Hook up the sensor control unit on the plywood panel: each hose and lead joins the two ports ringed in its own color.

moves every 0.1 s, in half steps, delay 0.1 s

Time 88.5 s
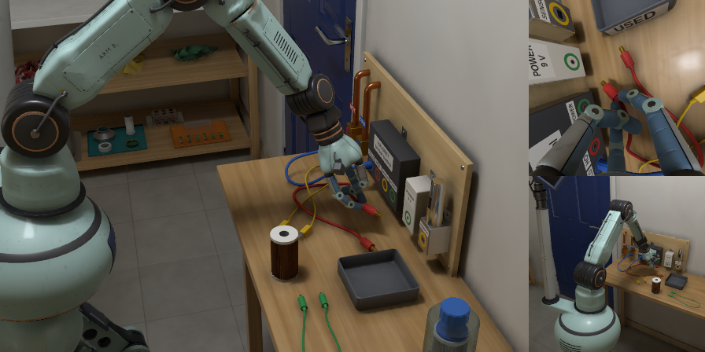C533 R539712552542589484423544546016t500526611i511504648m490504649e456591552

R474492552523448476500
R473500559522448475500
R482508561515454474500
R493512556507464470500
R503514543501476471500
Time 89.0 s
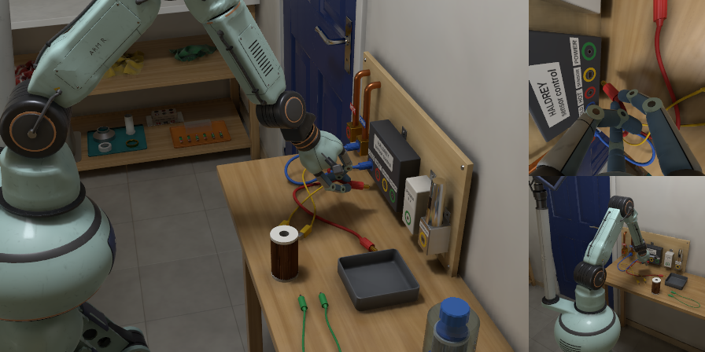C533 R534709567557579523418554517016t500526611i511504648m491504649e453586548

R510514527499484479500
R514510515500490488500
R513508509501496494500
R508504505
hold
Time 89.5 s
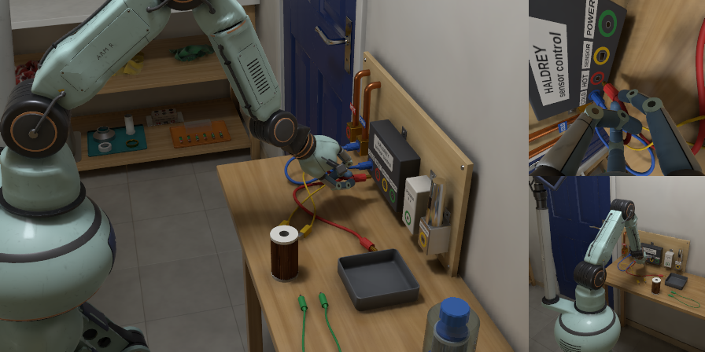C533 R536712574566569532426567507016t500526611i511504649m491504649e457591550

hold
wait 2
R502500499
R501500494 B500502500
R501500490 B500505500
R501500487499500498500 B501507500
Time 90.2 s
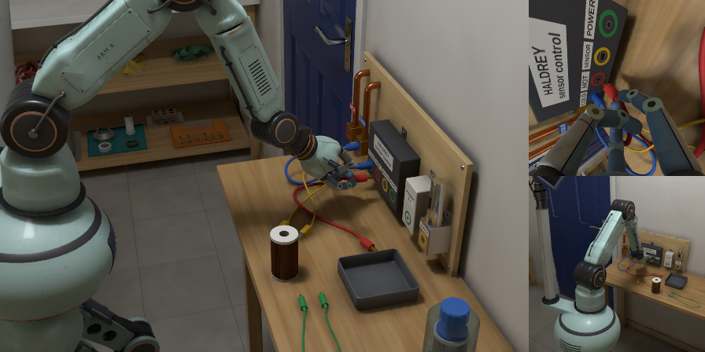C533 R537712574566568532426567507016t500526611i511504649m491504649e457591550

R504500483 B502510500
R507502477500500500500 B502512500
R507502474 B502513500
R506500472 B502514500
R506498472 B502515500
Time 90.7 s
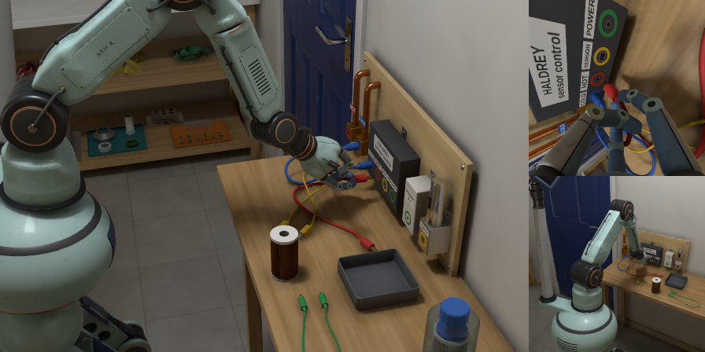C533 R537712574566568532427568506016t500526611i511504649m491504649e457591553

R507498474 B502514500
R506500475 B501513500
R505500478 B501511500
R503500482 B501509500
R503500486 B501507500
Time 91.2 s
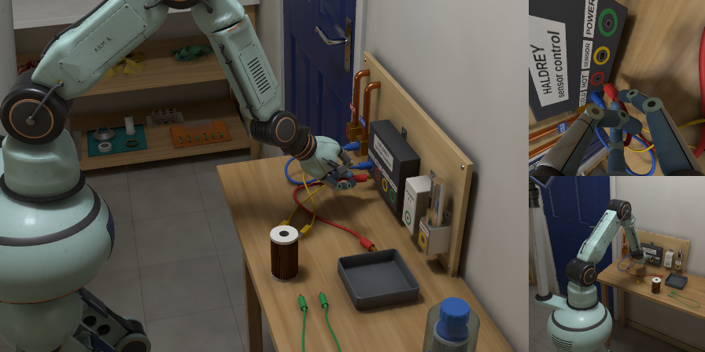C533 R536712574566568532427568506016t500526611i511504649m491504649e456592556

R502500492 B501504500
R501500497
hold
hold
R500500500
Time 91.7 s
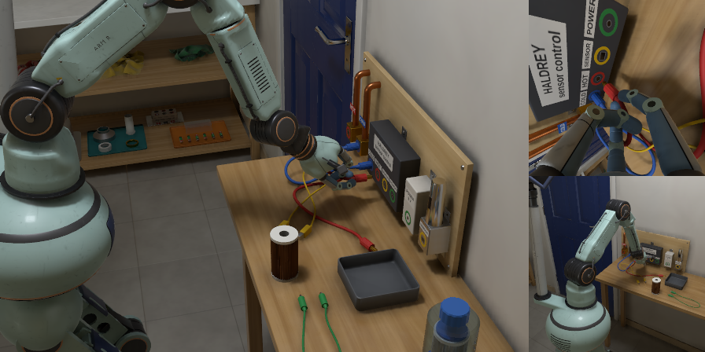C533 R537712574566568532427568506016t500526611i511504649m491504649e456592557

hold
hold
R504500502501502497500
R506500506502504492500
R506502506504506491500
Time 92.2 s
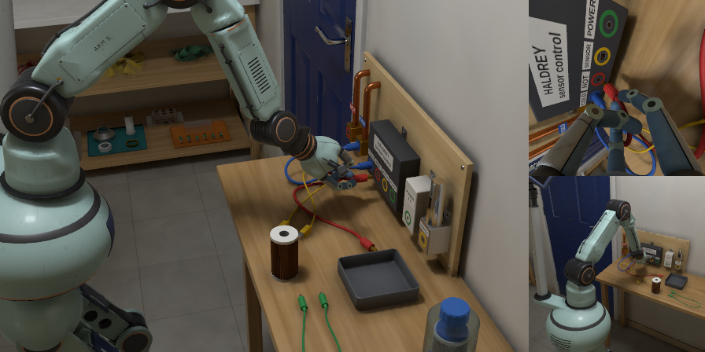C533 R537712574567568531427568507016t500526611i511504649m491504649e456592557

R506502506502506492500
hold
R503500501501502497500
hold
hold
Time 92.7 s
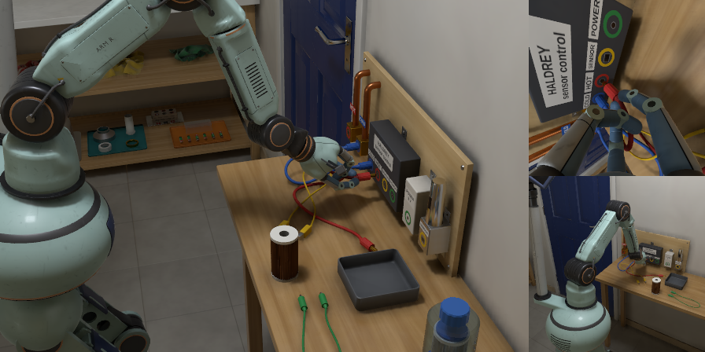C533 R538712575572563530432572511016t500526611i511504649m491504649e457594558

hold
R503500501
R506500501
R508500502
R508500502
R506500501
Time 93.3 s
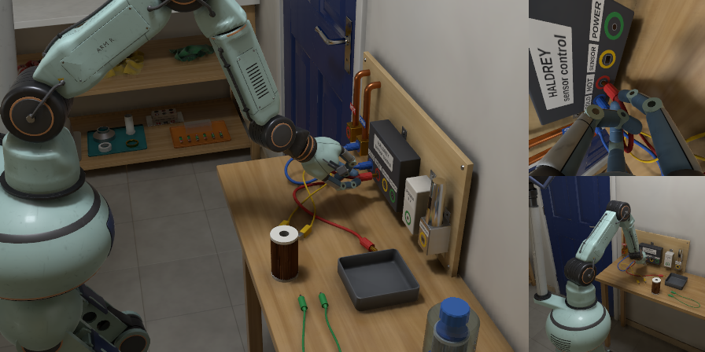C533 R540712575572563530432572511016t500526611i511504649m491504649e457594558

R506500501
hold
hold
hold
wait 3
R506500501
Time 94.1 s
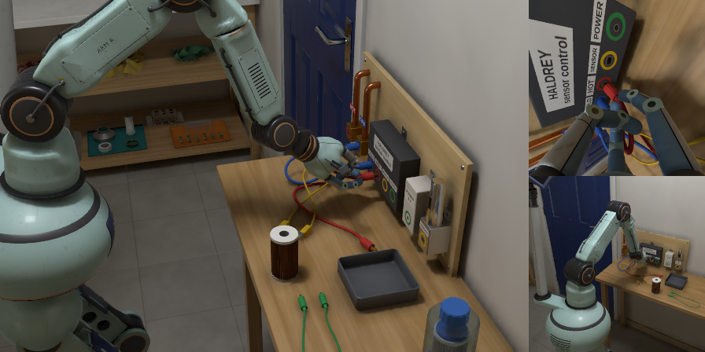C533 R540712576572563530432572511016t500526611i511505649m491504649e457594558

R507500503
R508500502
hold
R506500501
Rm509497496
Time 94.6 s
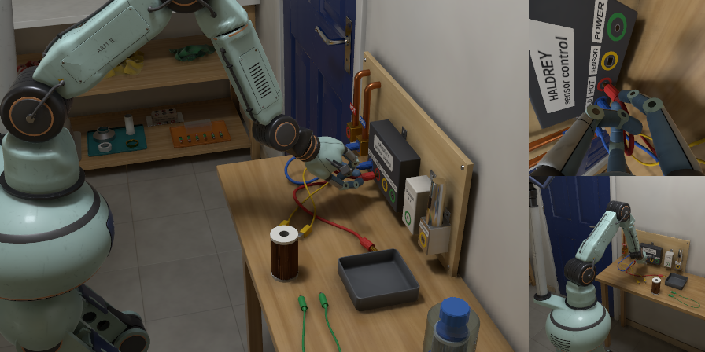C533 R541712576572563530432572511017t500526611i511506649m491505649e458595558

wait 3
R506498501
R510498501
R515500502
R519500504
R518500505
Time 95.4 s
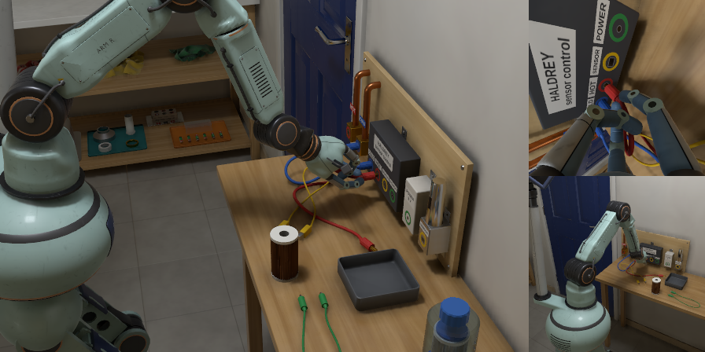C533 R542712576572563530432572511017t500526611i511506649m491505649e458595558

R519496504
R524496504i489495495m509494496
R525498503501500497500
R527498505i489494495m509493496
hold
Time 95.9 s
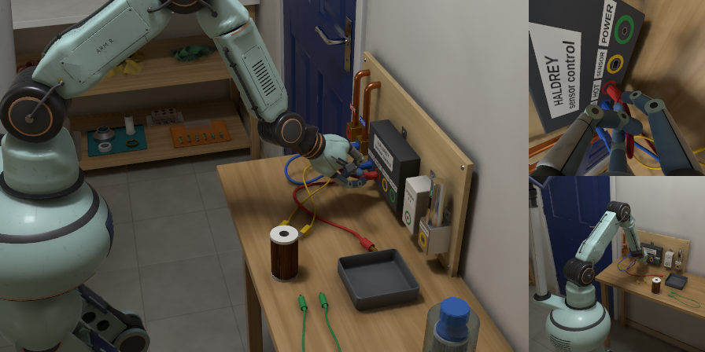C533 R543711576571564530431572510020t500526610i511510649m491510649e458595558

hold
hold
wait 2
R511504503
R506506501
R498508501
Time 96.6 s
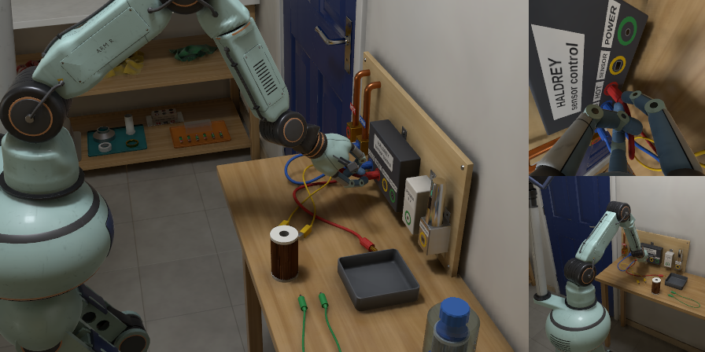C533 R544711576571563530431572511020t500526610i511510649m491509649e458595558

R496508500
R496506500
Ri489499496m509498497
hold
Rm509500497
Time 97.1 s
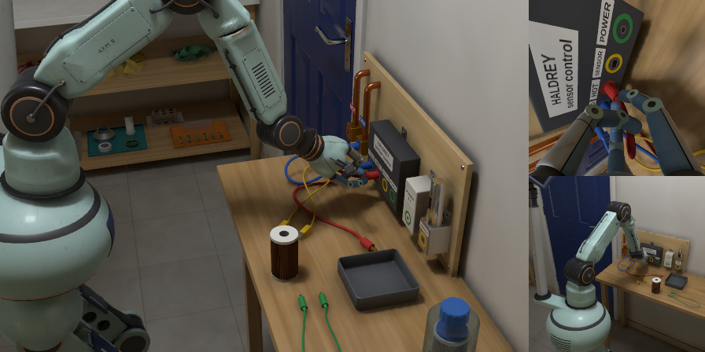C533 R543712576572563530432573511016t500525611i511505649m491504649e458595558

Ri502501500m496503500
Ri504502500m493504500
Ri505503500m490506500
Ri503502500m494504501
Ri501501499m499501499
Ri499501498m502500498
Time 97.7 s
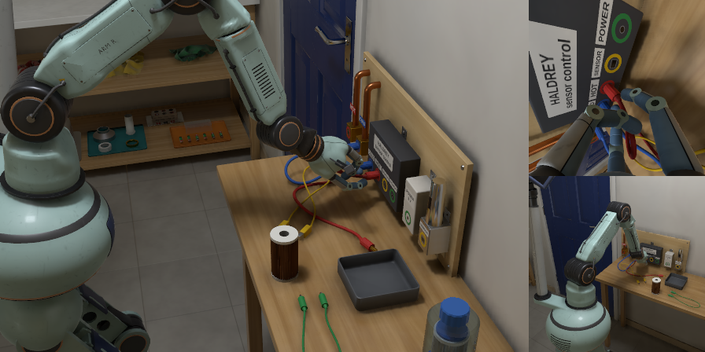C533 R543712576572563530432573511025t500526611i515507649m483509649e458596558

hold
Ri500501499
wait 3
R499496498
R495490496
R491482494500504504500
